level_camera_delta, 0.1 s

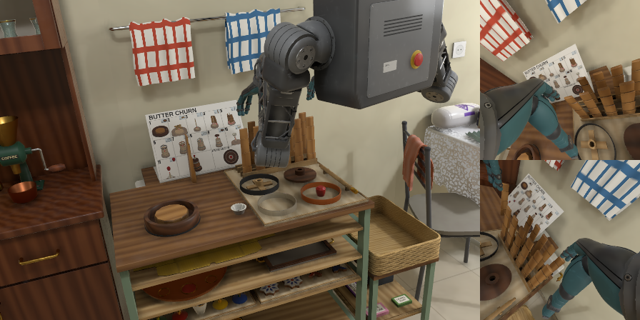R 291 449 1663, 1 100 0, -70 1 72, 96, tips 15 -12 123, 21 106 124, 4 106 125, -13 107 122. L 23 451 1524, 0 100 0, 67 0 -75, 96, tips 15 12 123, 21 -106 124, 4 -106 125, -13 -107 122. Base. Camera 749, -3 38 92, 100 8 0

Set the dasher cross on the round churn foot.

R500500500500500500500t500500500i500500500r500500500 L500500500500500500500t500500500m500500500r500500500 B496486521
